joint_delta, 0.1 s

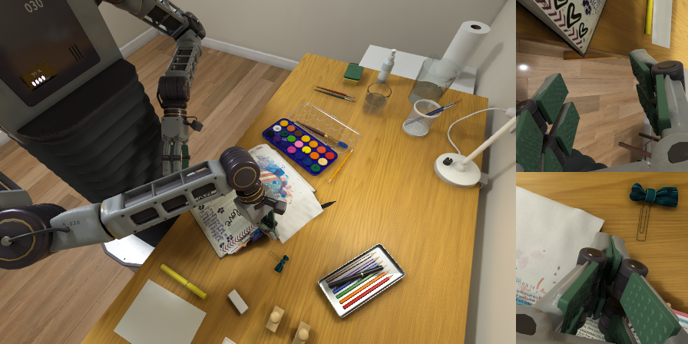R joints 56 12 -68 72 -145 83 72, 677 -9 33, 34 -8 -94, -30 -95 -3, 0. L joints -3 48 -40 138 -143 48 -94, 360 12 84, 35 -69 -63, 31 -55 78, 60. Torso joints 323. Camera 806 -239 690, -31 48 -82, 87 49 -5

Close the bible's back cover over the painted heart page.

R492509498522498513523500 L500499500499500500500500
